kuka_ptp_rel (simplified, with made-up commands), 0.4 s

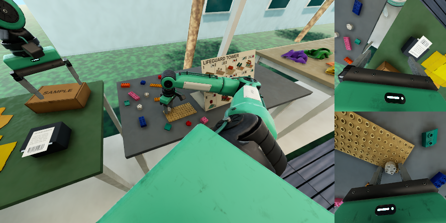R joints 36 72 -39 123 77 -96 28, 445 -392 27, 0 -1 -100, -27 96 -1, 48. L joints 111 12 -92 75 109 -98 64, 618 -11 288, 0 0 -100, 0 100 0, 110. Torso joints 482. Base. Head -44 48. Camera 112 -57 531, 48 -46 -75, -70 -72 0

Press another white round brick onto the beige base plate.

R: PTP_REL {A1 0.40, A2 0.04, A3 0.25, A4 0.22, A5 0.44, A6 -0.52, A7 0.17}
L: PTP_REL {A1 -0.03, A2 0.07, A3 -0.01, A4 0.14, A5 -0.02, A6 0.06, A7 0.06}
